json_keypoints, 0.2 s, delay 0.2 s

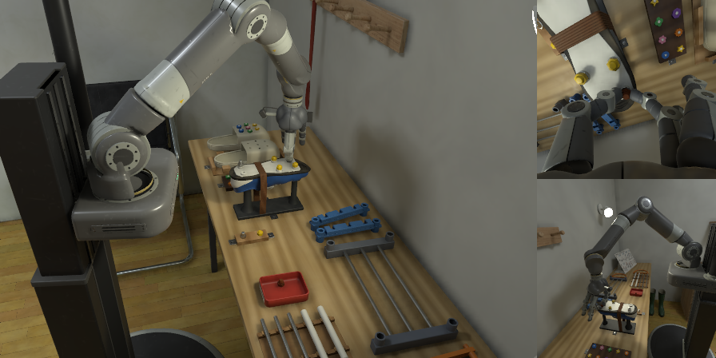R 498 397 191, 0 0 -100, 24 97 0, 10, tips 0 -18 175, 30 98 175, 0 15 177, -30 98 175. Base. Camera 305 -910 937, 8 84 -54, 100 -8 2
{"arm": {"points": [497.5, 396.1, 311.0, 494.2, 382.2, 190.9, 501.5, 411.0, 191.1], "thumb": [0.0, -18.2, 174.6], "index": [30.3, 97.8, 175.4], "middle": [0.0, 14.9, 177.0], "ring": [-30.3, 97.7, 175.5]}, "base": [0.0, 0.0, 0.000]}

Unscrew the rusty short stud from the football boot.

{"arm": {"points": [496.9, 395.5, 311.8, 503.0, 387.2, 191.8, 491.4, 403.8, 191.8], "thumb": [0.0, 6.5, 161.9], "index": [30.3, 97.4, 175.6], "middle": [0.0, -22.8, 154.9], "ring": [-30.3, 97.3, 175.7]}, "base": [-0.1, 0.0, 0.000]}
